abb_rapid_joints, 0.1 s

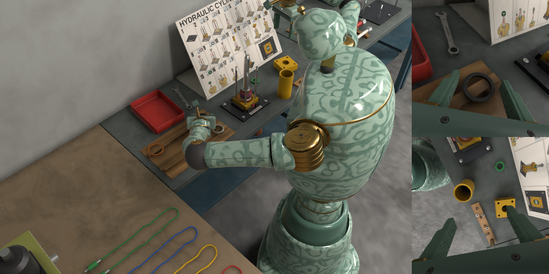R joints 96 92 -58 128 -131 149 103, 305 -409 298, 1 1 -100, 83 -56 0, 80. L joints 84 15 -115 81 -2 -3 -96, 537 -95 27, 32 -81 -50, -93 -36 0, 64. Torso joints 308. Base. Camera -11 1058 1271, 29 -62 -73, -92 -39 -4
T_ROB_R: MoveAbsJ [96.5,92.2,-57.9,127.5,-131.1,148.7,102.6], vmax, fine, tool0;
T_ROB_R: g_MoveTo 79.5;
T_ROB_L: MoveAbsJ [83.9,15.4,-114.7,81.3,-2.2,-3.3,-95.7], vmax, fine, tool0;
T_ROB_L: g_MoveTo 64.0;
Set_torso [308.3];
Set_base [0.0,0.0,0.0];

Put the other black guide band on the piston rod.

T_ROB_L: MoveAbsJ [84.0,15.5,-114.7,81.5,-2.1,-3.5,-95.6], vmax, fine, tool0;
T_ROB_L: g_MoveTo 24.0;
Set_base [0.0,0.1,0.0];
